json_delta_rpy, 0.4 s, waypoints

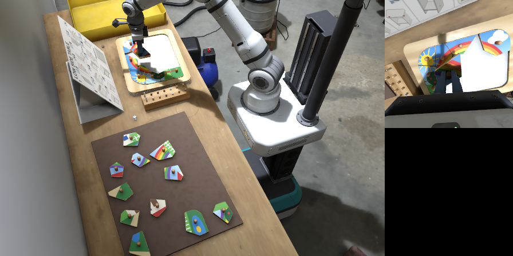R 455 -440 997, -1 2 -100, -22 -97 -1, 11. Base. Camera 652 827 2078, -20 -56 -80, -94 34 -1

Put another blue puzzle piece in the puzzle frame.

{"arm": {"position": {"x": 10.1, "y": -83.8, "z": -22.8}, "rotation": {"roll": -0.3, "pitch": -0.2, "yaw": 14.1}, "grip": 0.00}}
